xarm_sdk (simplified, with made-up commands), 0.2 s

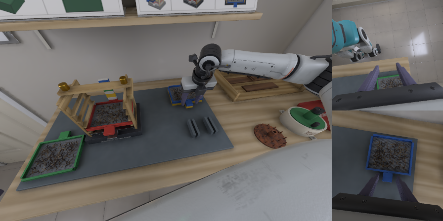R 483 -275 50, 25 -4 -97, -16 -99 0, 62. L 279 339 170, -24 3 -97, 14 99 0, 62. Base. Camera 143 -26 452, 61 -22 -76, -33 -94 0
right.set_servo_cartesian([483.2, -274.7, 49.5, 179.9, -14.6, -9.0])
right.set_gripper_position(410)
left.set_servo_cartesian([279.0, 338.5, 170.3, 179.9, -13.9, 172.0])
left.set_gripper_position(413)
base.move(0.0, 0.0, 0.0)

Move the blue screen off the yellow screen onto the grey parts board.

right.set_servo_cartesian([485.1, -275.3, 43.5, 179.9, -14.6, -9.0])
right.set_gripper_position(144)
base.move(-0.1, 0.0, 0.0)
